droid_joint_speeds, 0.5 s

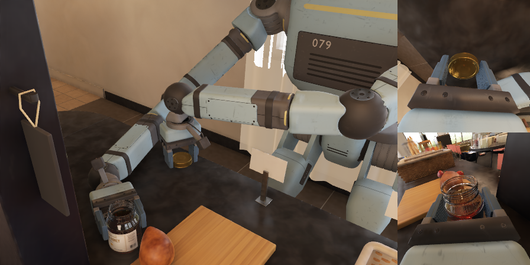R joints 47 24 -43 56 138 -48 84, 802 -182 55, 43 90 0, 90 -43 0, 69. L joints 77 -18 -91 58 -102 86 140, 544 -249 58, 0 0 -100, 89 -45 0, 58. Torso joints 349. Camera 1138 286 583, -68 -54 -49, -62 78 0

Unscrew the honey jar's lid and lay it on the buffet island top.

[0.00, 0.00, 0.00, 0.00, 0.00, 0.00, 0.00, 0.41, -0.10, -0.03, -0.08, -0.08, -0.04, -0.10, -0.12, 0.52, 0.000]
